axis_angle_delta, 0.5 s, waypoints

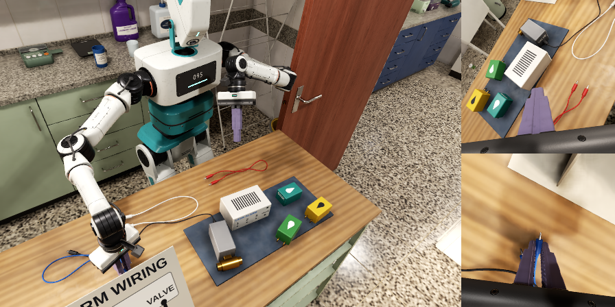R 480 -576 12, 0 0 -100, 17 -99 0, 11. L 430 -54 226, 46 -35 -82, -84 -46 -27, 0. Base. Camera 956 -693 919, -48 55 -68, 71 70 8

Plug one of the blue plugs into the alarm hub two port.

right position: -0.7 -0.1 4.4; rotation: -0.49 -0.86 -0.09 0.4; gripper: 0.0
left position: 0.0 0.0 0.0
base: 0.0 0.0 0.0
